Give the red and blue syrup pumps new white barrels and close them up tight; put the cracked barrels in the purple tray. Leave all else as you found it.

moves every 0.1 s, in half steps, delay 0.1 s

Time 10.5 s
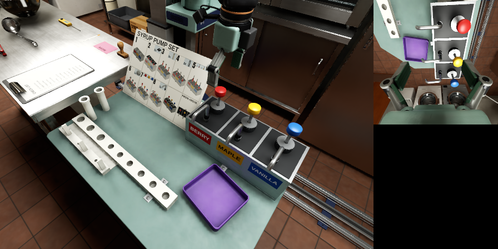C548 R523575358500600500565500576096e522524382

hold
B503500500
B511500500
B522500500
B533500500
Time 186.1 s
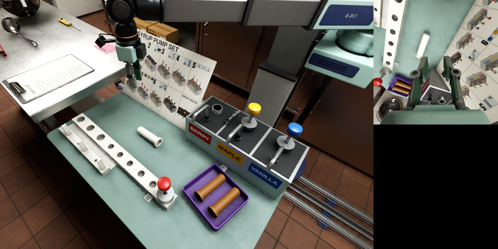C548 R456603392499600500521500598031e481548397

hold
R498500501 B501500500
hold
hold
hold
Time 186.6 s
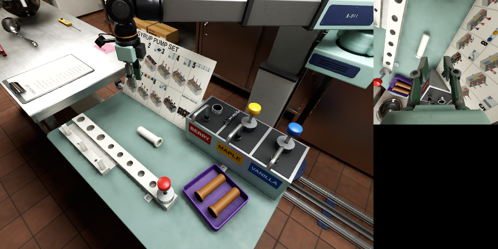C548 R456603392499600500521500598031e480548398

R503506497500514500523
R506512491500532500500
R513522482500562500500
R516530475500588500500
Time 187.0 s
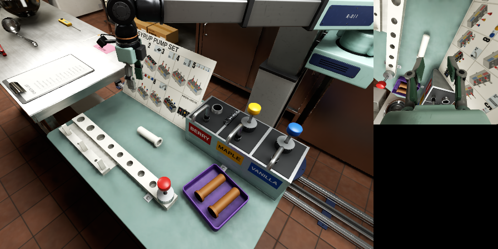C548 R457604391499600500536500593054e481549396

R518536469500606500500
R516540467500614498500
R514542466501618496500
R510542467503618497500
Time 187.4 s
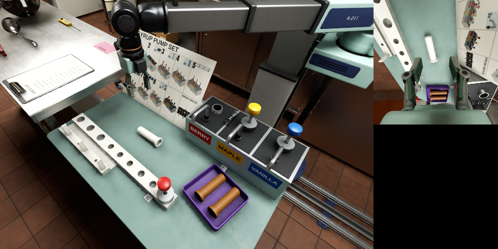C548 R460612385501600501589499546054e483555392

R508542467505618495500
R506542467506618493500
R506542467508620494500
R506542467508620494500
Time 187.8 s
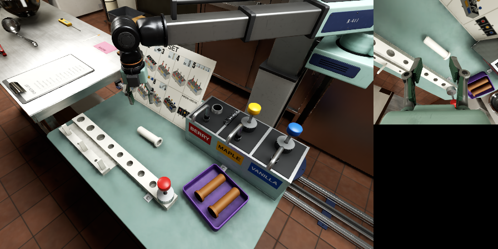C548 R461618380505600502599496488054e482561386

R508542467509620496500
R508542467511618497500
R511542466511618498500
R514540466512618501500
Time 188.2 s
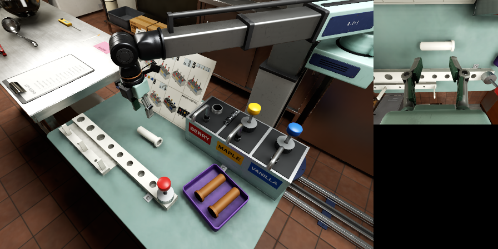C548 R462625374509600504569497427054e481568380

R520542468511618505500
R526544469511618507500
R532546469508618510500
R536546470505618514500
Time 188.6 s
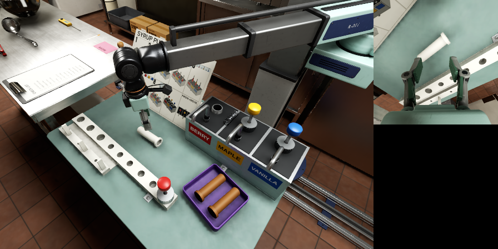C548 R467633368507600504498504400054e485574375

R542552471502614517500
R545556476500606518500
R540552481499582514500
R528544488498554510500
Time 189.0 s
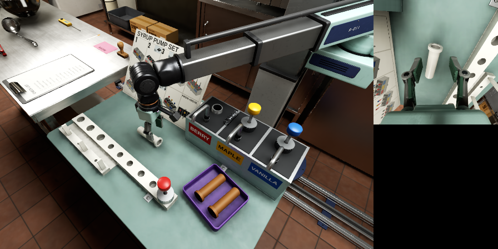C548 R474642364500600502444501417054e496582373

R514530495499528506500
hold
hold
hold
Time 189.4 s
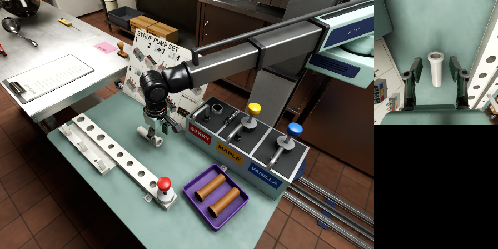C548 R475645364498600502438500422054e499585372

hold
R500514500
R500526498
R500542498
R500548498
